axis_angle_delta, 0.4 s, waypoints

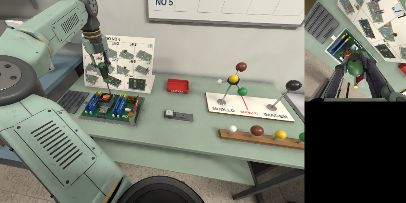R 727 317 194, 0 0 -100, 71 -71 0, 32. Base. Head 9 46. Camera 235 12 529, 69 11 -72, 15 -99 0

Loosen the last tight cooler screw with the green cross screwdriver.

position: 0.1 0.0 -0.3; rotation: -0.01 0.00 1.00 51.4; gripper: 2.3
base: 0.0 0.0 0.0
